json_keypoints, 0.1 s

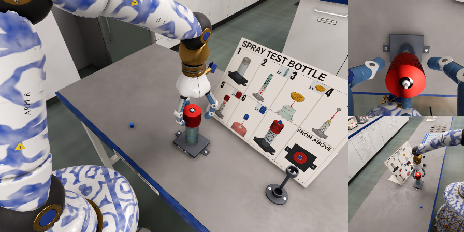R 474 114 150, 0 1 -100, -19 -98 -1, 73, tips 0 -44 147, 39 22 146, -38 23 147. Base. Camera 223 -265 593, 32 63 -71, 87 -49 -4
{"arm": {"points": [474.6, 113.5, 270.0, 482.9, 160.1, 150.3, 465.6, 68.6, 149.7], "thumb": [0.0, -44.1, 146.5], "index": [39.2, 22.4, 146.5], "middle": [-38.3, 22.6, 146.6]}, "base": [0.0, 0.0, 0.000]}

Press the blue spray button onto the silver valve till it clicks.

{"arm": {"points": [474.5, 114.2, 305.9, 480.7, 150.0, 186.1, 467.8, 80.1, 185.6], "thumb": [0.0, -31.8, 146.5], "index": [28.5, 16.2, 146.4], "middle": [-28.0, 16.0, 146.6]}, "base": [0.2, -0.1, 0.000]}
